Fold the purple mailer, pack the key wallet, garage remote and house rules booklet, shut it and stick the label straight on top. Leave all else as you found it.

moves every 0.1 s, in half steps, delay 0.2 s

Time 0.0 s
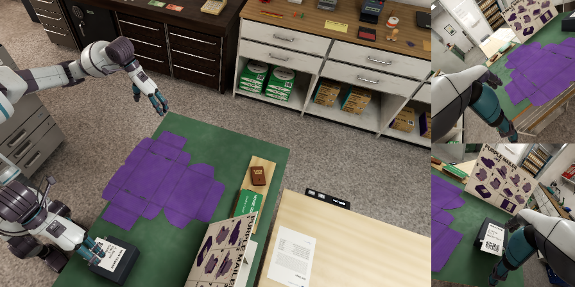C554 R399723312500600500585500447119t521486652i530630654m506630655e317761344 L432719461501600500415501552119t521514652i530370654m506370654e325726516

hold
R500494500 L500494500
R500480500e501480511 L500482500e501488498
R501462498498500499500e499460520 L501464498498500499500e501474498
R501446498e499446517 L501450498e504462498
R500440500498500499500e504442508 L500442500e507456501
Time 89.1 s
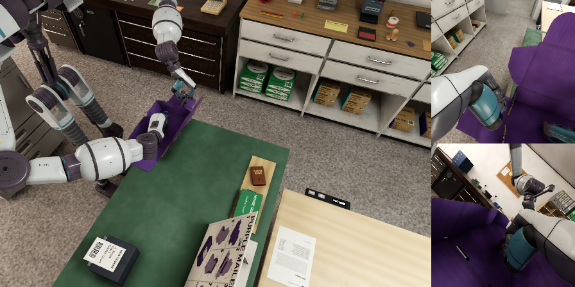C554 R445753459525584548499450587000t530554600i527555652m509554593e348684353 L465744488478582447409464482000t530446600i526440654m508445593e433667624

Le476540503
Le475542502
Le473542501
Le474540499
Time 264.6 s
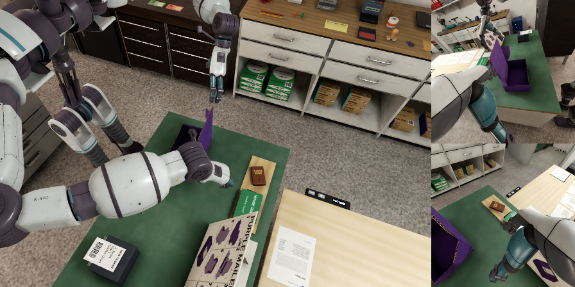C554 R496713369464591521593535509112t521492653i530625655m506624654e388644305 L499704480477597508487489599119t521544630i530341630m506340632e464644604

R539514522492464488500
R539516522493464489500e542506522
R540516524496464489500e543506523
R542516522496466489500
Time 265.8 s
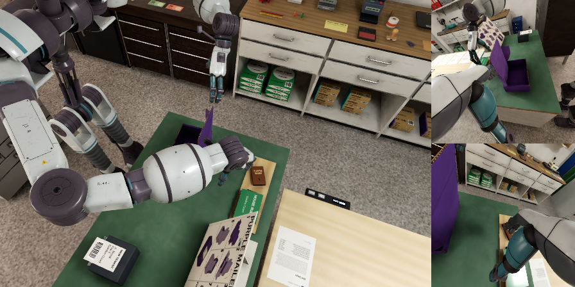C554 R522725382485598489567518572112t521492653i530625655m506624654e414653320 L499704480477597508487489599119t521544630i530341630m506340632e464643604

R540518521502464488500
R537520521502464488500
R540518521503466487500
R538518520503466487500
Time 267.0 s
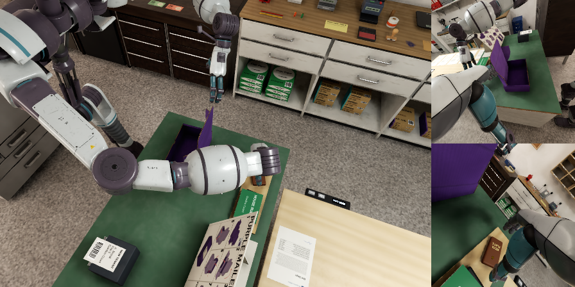C554 R548736395516599500501500600112t521492653i530625655m506624654e436666346 L499704480477597508487489599119t521544630i530341630m506340632e464644604

hold
hold
hold
R500528500500496500500t500503501i500497500m500497500
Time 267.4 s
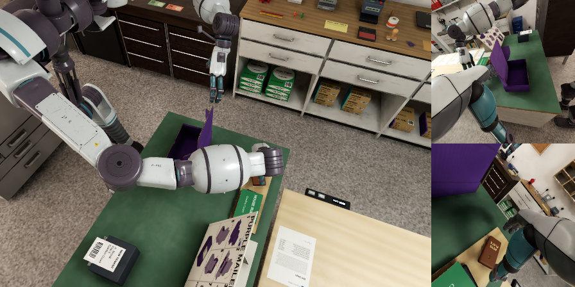C554 R550737395517598500497500600112t521492653i530625655m506624654e438666348 L499704480477597508487489599119t521544630i530341630m506340632e464644604

R500554500500494500500t500505501i500499500m500499500
R499566502t500509502i500497501m500498501
R500554500500498500500t500501500i500499500m500499500
R500540500t500501500i500498500m500498500
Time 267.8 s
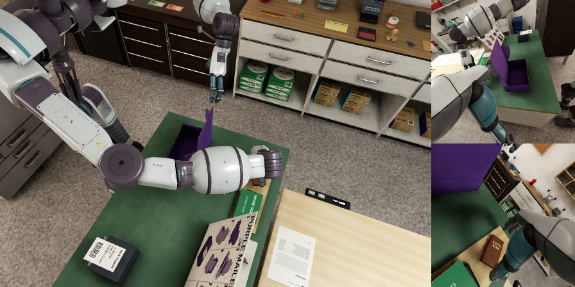C554 R550742395517599501495500600108t521494653i530622655m506623654e439669350 L499704480477597508487489599119t521544630i530341630m506340632e464644604

R497532500t500503500i500497500m500497499
R498518499t500497499i500501499m500499500
Ri500501499
Rm500501500
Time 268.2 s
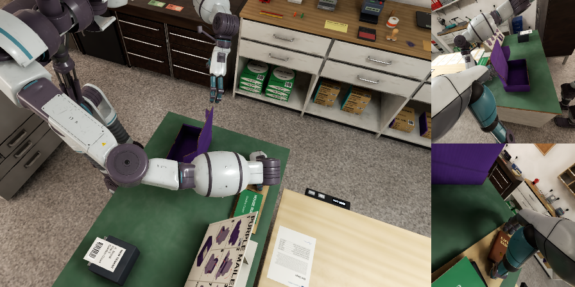C554 R550751395517599502494500600103t521497654i530621655m506621655e439674354 L499704480477597508487489599119t521544630i530341630m506340632e464644604

Rt500498500
Rt500502500i500497500m500498500
Rt500506500i500494500m500495500
Rt500510500i500490500m500491500
Rt500511500i500488501m500489500
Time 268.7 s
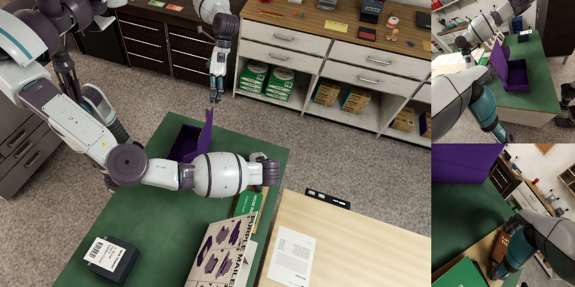C554 R549752395517599502494499600106t521495653i530621654m506621654e439674354 L499704480477597508487489599119t521544630i530341630m506340632e464644604

Rt500511500i500487501m500489500
Rt500501500i500492501m500499500
Rt500499500i501498500m500501500
Rt500506501i501496501m500498500
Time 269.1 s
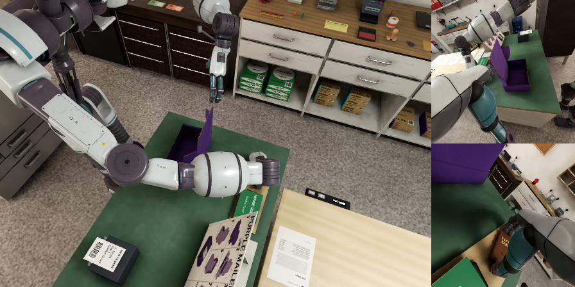C554 R549752396517599502494499600087t522505653i529613654m506611654e439674354 L499704480477597508487489599119t521544630i530341630m506340632e464644604

Rt500513501i500493501m500496500
Rt500517500i500490501m500494500
Ri500489501
Ri500489500m500493499
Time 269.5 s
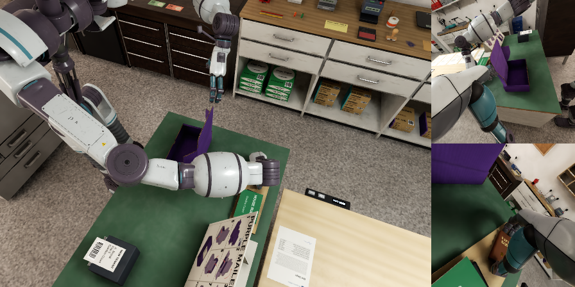C554 R549752396517599502494499600087t522505653i530613655m506612654e439674354 L499704480477597508487489599119t521544630i530341630m506340632e464644604

Rt500513500
hold
hold
hold
hold
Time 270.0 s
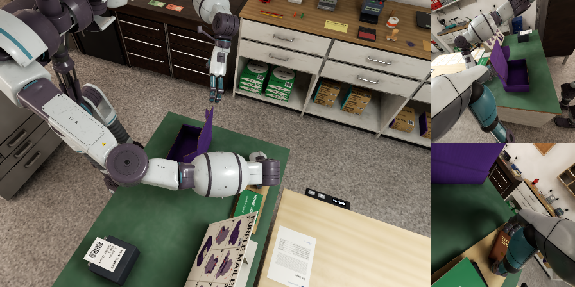C554 R549752396517599502494499600085t522506653i529612654m506611654e439674354 L499704480477597508487489599119t521544630i530341630m506340632e464644604

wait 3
R501500498e501490496
R501484498
R500462497
R495438496
R487426491
R469422484504502501500e467470443
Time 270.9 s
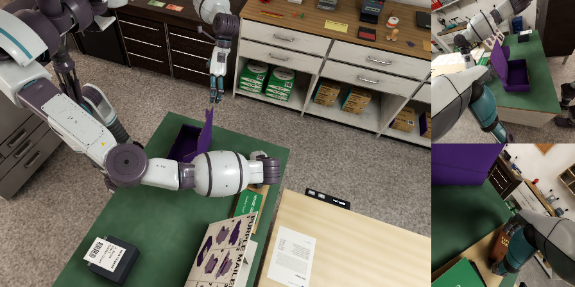C554 R550750395517599501494500600085t522506653i529611654m506611654e439672352 L499704480477597508487489599119t521544630i530341630m506340632e464644604

R451428471507504501500e450474429
R435432463509506502500e435480419
R426434461510506503500e427486419
R420440461510506503500e421488423
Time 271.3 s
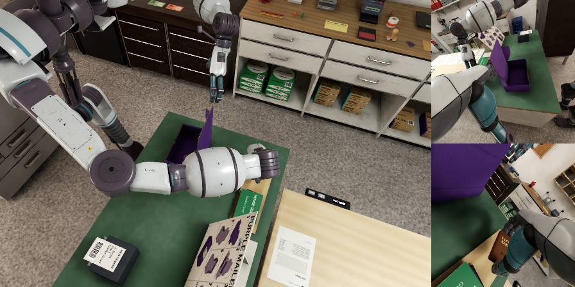C554 R545735393517598502495499600085t522506653i529611654m506611654e432666341 L499704480477597507487489599119t521544630i530341630m506340632e464643604

R417442461510506503500e417486427
R415444462510506503500e414486432
R410448463510506503500e411488438
R408454466510506503500e407488442
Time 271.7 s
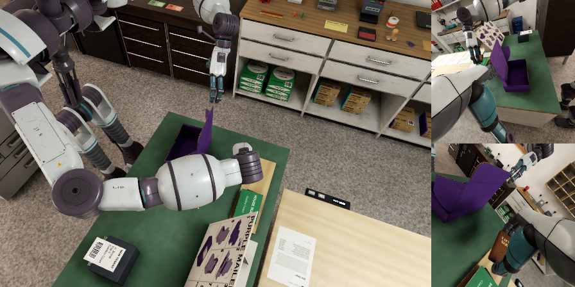C554 R530721385517598506499494600085t522506653i529611654m506611654e416662324 L499704480477597507487489599119t521544630i530341630m506340632e464643604

R407456468512506502500e405486445
R403462473510506503500e401484450
R400466478509506502500e400484454
R398468487509506502500e397482460
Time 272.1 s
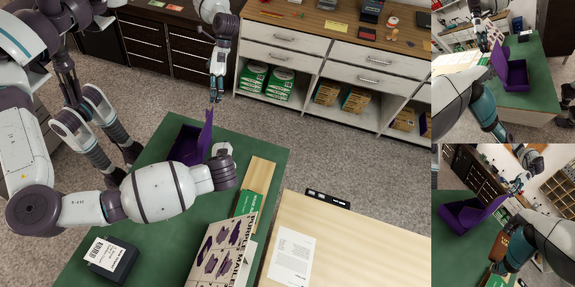C554 R509709377517598512505487599085t522506653i529611654m506611654e397659312 L499704480477597507487489599119t521544630i530341630m506340632e464643604

R396478496506508502500e395482466
R397486510505508504500e403482473
R403498525502508504500e413482479
R411512543500506503500e431488486
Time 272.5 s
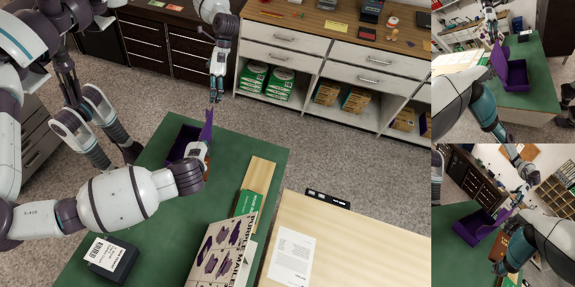C554 R488703374517597516510483598085t522506653i529611654m506611654e375655303 L499704480477597507487489599119t521544630i530341630m506340632e464643604

R424518556497506503500e447492492
R440530567496508505500e471500497
R458536574495508503500e496508502
R480544580495506503500e523518507
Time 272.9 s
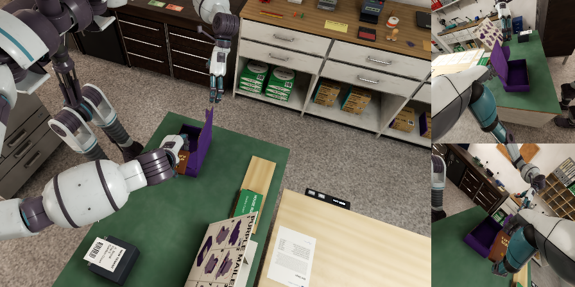C554 R471704380517598514515483597085t522506653i529611654m506611654e360652299 L499704480477597507487489599119t521544630i530341630m506340632e464643604

R497550584493506502500e548528512
R517554588492508501500e570536520
R530554588490508499500e585542527
R544548587488506498500e594542535
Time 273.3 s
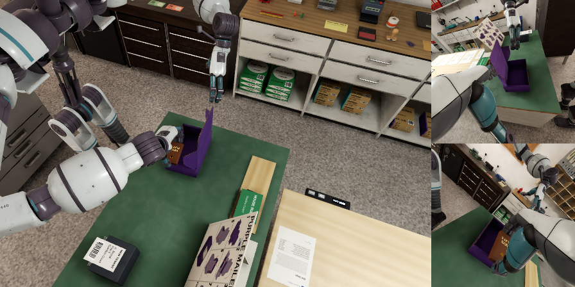C554 R463713398515599508521489597085t522506653i529611654m506611654e364655301 L499704480477597508487489599119t521544630i530341630m506340632e464643604

R548550583488506498500e594544541
R549546575490506497500e589542544
R545540564491504495500e577538542
R529524540494502498500e548524527
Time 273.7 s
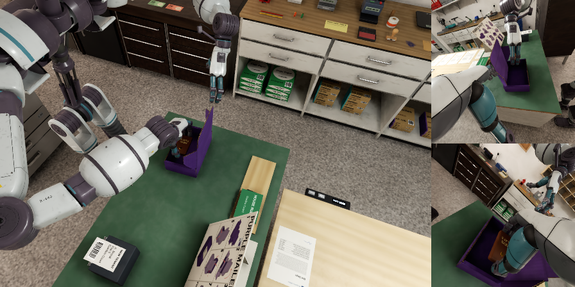C554 R471724415515599499527497596085t522506653i529611654m506611654e383664308 L499704480477597508487489599119t521544630i530341630m506340632e464643604

Re517508511
R501498498 L498498499
hold
R498502499501500498500
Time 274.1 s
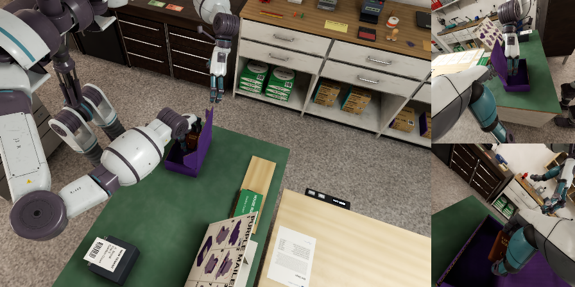C554 R478730424516599495529501596085t522506653i529611654m506611654e394669314 L499704480477597508487489599119t521544630i530341630m506340632e464643604

hold
R507522498
R518560494
R518590494
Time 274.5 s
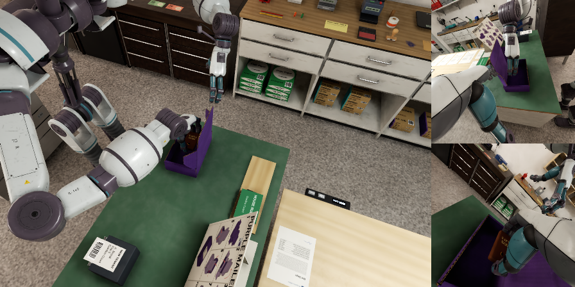C554 R478730424517599495529500596085t522506653i529611654m506611654e393670314 L499704480477597508487489599119t521544630i530341630m506340632e464643604

R510598495e500538516
R503580497
R498554499
R500526500
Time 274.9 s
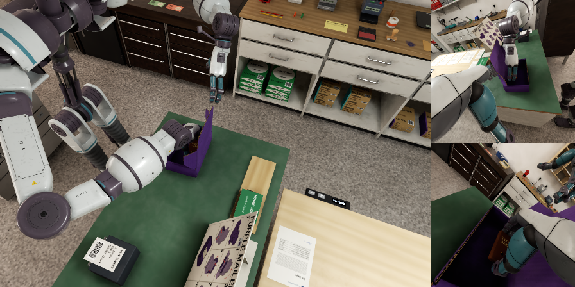C554 R481745423516599495529500596085t522506653i529611654m506611654e393676316 L499704480477597508487489599119t521544630i530341630m506340632e464644604

R499510502
hold
Rt500515500i500491501m501495501
hold
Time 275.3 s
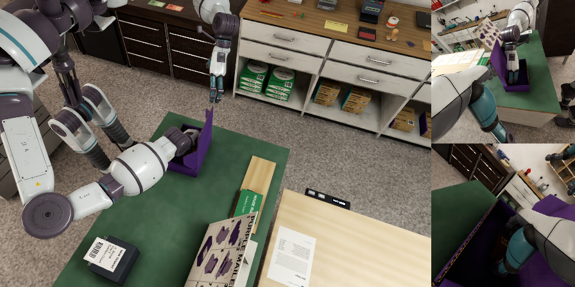C554 R481753423517599496529499596085t521506653i529611654m506611654e392679317 L499704480477597508487489599119t521544630i530341630m506340632e464644604

Rt500507500i500496500m500497500 L505502494501502498500t500496503i500503504m500504504
Rt501500500i500500499m499500499 L514506483501504496500t500493507i500507507m500507507
R500504500t500499500i500501500 L517508480t500490510i500510510m500510510
Ri500501500m500501499 L513504488t500489509i500511509m500511509
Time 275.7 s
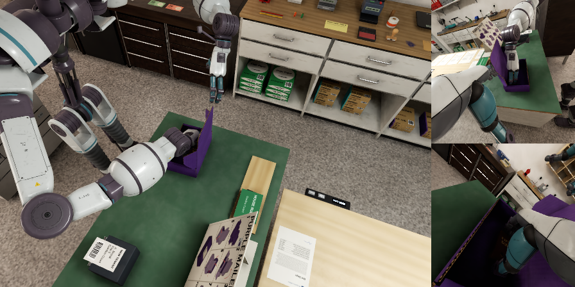C554 R481753423517598496529499596085t521505653i529611655m506611655e392679317 L499704479477597508487489599119t521544630i530341631m506340632e464644603

Rt500500501i500502500m500501500 Lt500489508i500511509m500512509
Rt500499500i500502500m500502500 L499498502498502499500t500491505i500506504m500506504
R500488500t500496500i500507500m500505500 L506504492500504497500t500494504i500505504m500505504
R500462500t500491499i501511500m500508500 L522510474500506494500t500501501i500501501m500501500
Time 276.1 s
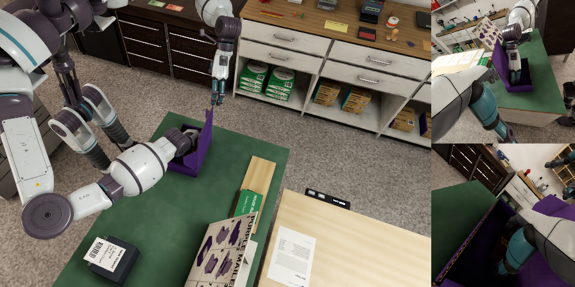C554 R481753423517599496529499596088t521503653i529612654m505612654e392679317 L502705477479597509489489599119t521532641i530353642m506353644e467645601

R500438500i501508500 L533516458501508493500t500501500i500506503m500504501e536510460
R497430500t500496500i501503500 L537516450499510492500t500507495i500502501m500501501
R493430502 L537516450499510492500t500502497
R490432502i500499500 L533516452499510492500t500497501
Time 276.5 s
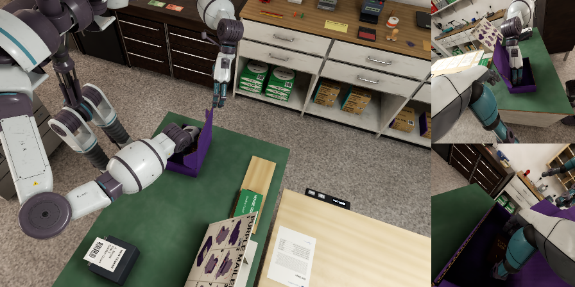C554 R480746423517598495529500596104t521496653i530622654m505619654e392676316 L505707472482598509492489599119t521527645i530358646m506358646e471647596

R485428496500500503500 L534518448498510490500t500491504i500503501m500501500
R480420480503500505500e487452476 L536518439498510490500t500499501i500499500m500501500
R474414462505500510500 L535520428498510490500t500499501
R469414447507500511500 L534518416498510490500t500497502i500502501m500502501
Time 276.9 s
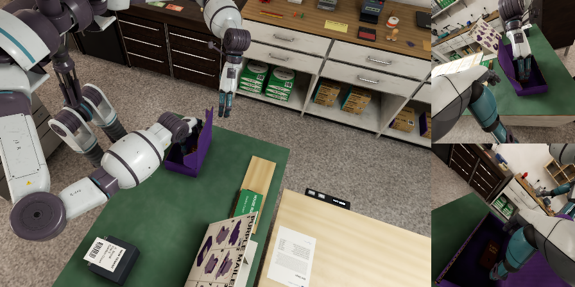C554 R478731423517599495529500596105t521495653i530621654m505620654e392670313 L513711462489599510499490600119t521526645i530360647m506358648e479650586

R465422436508500512500 L532520407498512490500t500499500i501500500m500499500e543516418
R466432429507500514500 L529520401498512490500e541516411
R467446425507502511500 L527520397496512489500t500502499i500498499e538518409
R467462425505504510500 L525522396495510490500e534520408
